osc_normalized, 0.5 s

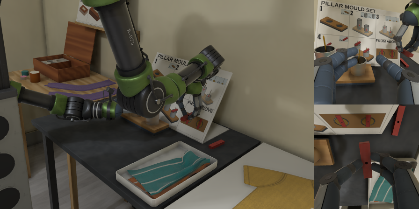R 554 -108 922, -1 -3 -100, 9 -100 3, 12, tips 0 -15 145, 12 14 147, -12 14 146. L 441 59 940, 99 -13 -1, -13 -99 3, 35, tips 0 27 145, 12 -25 147, -12 -25 147. Base. Camera -279 -756 1394, 66 65 -39, 71 -70 5

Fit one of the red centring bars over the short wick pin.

[-0.092, 0.691, 0.142, -0.016, 0.013, -0.113, 0.99, 0.000, 0.000, 0.000, 0.000, 0.000, 0.000, 0.000, 0.000, 0.000, 0.000, 0.002, 0.000, 0.000, 0.000, 0.000, 0.44, 0.000, 0.000, 0.000, 0.000, 0.000, 0.000, 0.000, 0.000, 0.000, 0.000, 0.000, 0.000]
